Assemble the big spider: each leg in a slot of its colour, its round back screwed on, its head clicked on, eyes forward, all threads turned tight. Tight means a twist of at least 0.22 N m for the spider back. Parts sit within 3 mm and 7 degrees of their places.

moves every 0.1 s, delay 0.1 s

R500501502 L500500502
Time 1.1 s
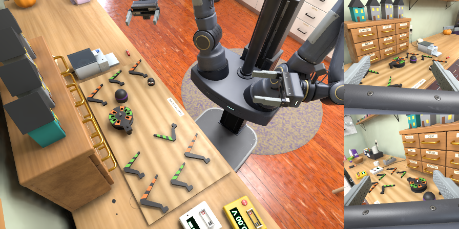C555 R470631461488507401402512513110e527573492 L566624366402507520520508598110e646574417

B498500495
B494499482
B489498464
L501500504 B485498448
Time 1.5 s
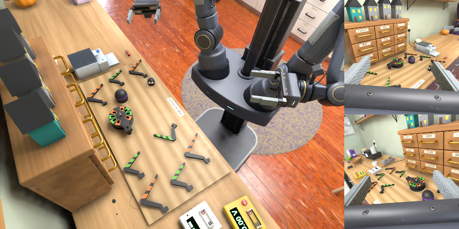C555 R473631472481507402403512519110e530574497 L562624370404506527527508596110e645574416

B484498439
B484499438
B486499444
B490500456
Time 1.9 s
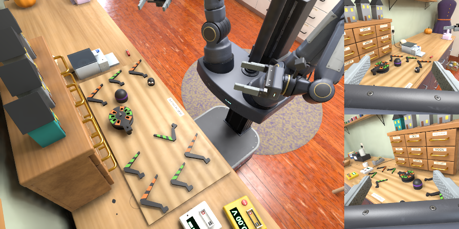C555 R483631497465507407407512536110e542574514 L554624382410507543543508590110e643574413

B495500475
hold
R500501501
hold
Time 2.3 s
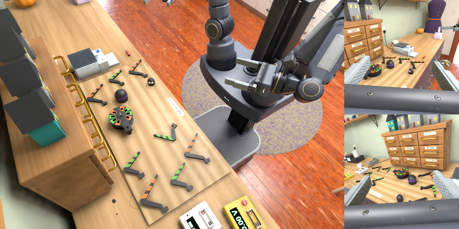C555 R484631501462507408408512538110e546574517 L552625384411507545546508589110e642574411

hold
hold
R499504490500498494460 L489503502499502499460
R496508476501496488460 L475506500499504497460
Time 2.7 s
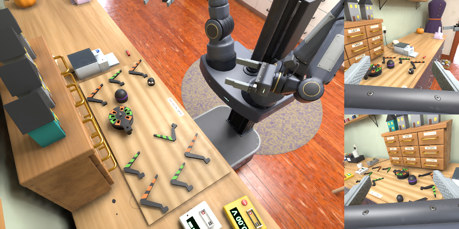C555 R484631499464508407408515537110e546574516 L550625384411507546546508588110e642573410

R494511461502494481460 L461509499499505495460
R493513452502492477500 L453511499498507494500
R493514449502492475460 L449512499497507494460
R493515449503492474460 L448512499497507494460
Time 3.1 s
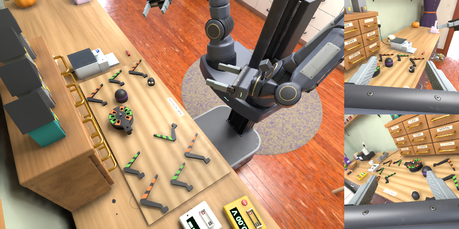C555 R481636480478520404414542528073e548573515 L532629382417516554555506583071e634573389

R494514449503492474460 L447511499497507494466
R494513450503492474470 L448512499498507494500
R494513449502492474500 L448513498498507493500
R493512448502492474500 L447514498497505493500
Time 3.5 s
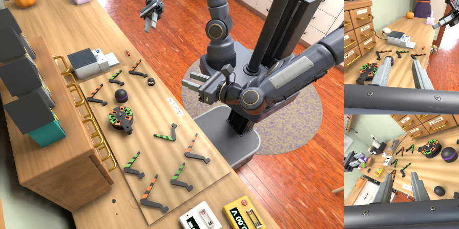C555 R477642455502528404436574520030e540576519 L507635381427526563566503575037e618578369

R493512449502492475500 L447517499497501493500
R493511449502492475500 L449521501497497493500
R494512449502491474500 L451527502498491492500
R494511451503492475500 L453531503497485492500
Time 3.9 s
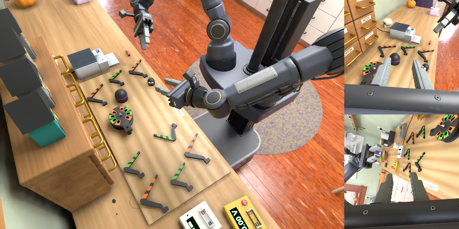C555 R474646433524526407465592517030e521584519 L486644381426536557560498580037e600584360

R495509458502493478500 L455536504497478492500
R496507469502495484500 L458537505497475493500
R498504485501498491500 L467534505497477493500
L473531505497480494500
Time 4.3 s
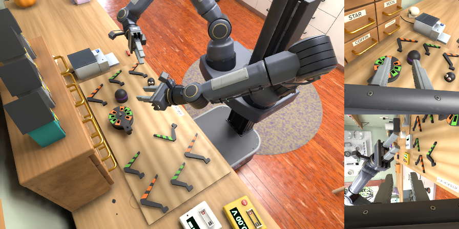C555 R473649421535523409482597517030e508592514 L471657383417545533536496593037e587589359

L477529505497482494500e474546462
Re492506498 L473533503498479493500e465559462
L467535503498475494500
L469533506497477494500
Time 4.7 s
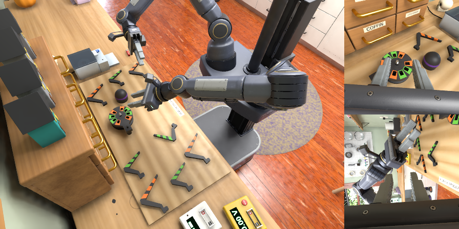C555 R473649421535523409483597518030e507592515 L459670384416553507506497600037e573608348

L476526506497482495500
L488516503498489497500
hold
hold
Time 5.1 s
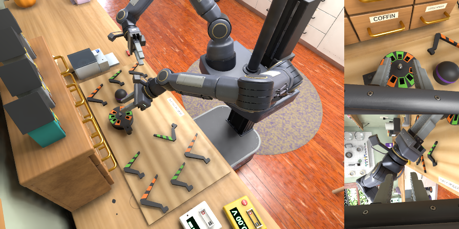C555 R473648421535523409483597517030e508592515 L452677385419557491489500599037e562613354

hold
L500501502
hold
R500501503
R500502504
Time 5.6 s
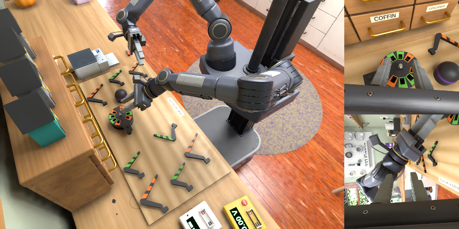C555 R473648421535523409483597517030e507592515 L452677385419557491489500599037e561613354

hold
R501501503
hold
hold
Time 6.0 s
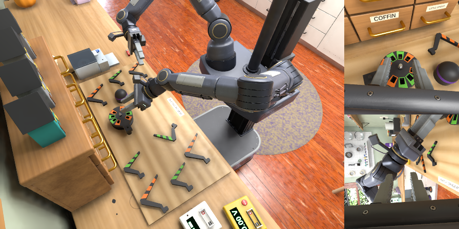C555 R473649422535523409483597517030e508592515 L452677385419557491489500599037e562613354

L496509501
L491518501
R500501502 L488525500
L489525500
